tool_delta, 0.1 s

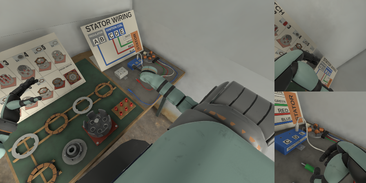R 68 600 537, -36 88 30, 65 0 76, 9, tips 14 24 90, 14 55 92, 5 36 62. L -320 348 233, 78 -17 60, 60 -10 -80, 81, tips 13 10 103, 18 -89 104, 3 -89 105. Base. Camera 634, 4 83 56, 100 -5 0

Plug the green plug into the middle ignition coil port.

R502502518498501503501t500500500i500500500m500500500 L500500500500500500500 B500500500
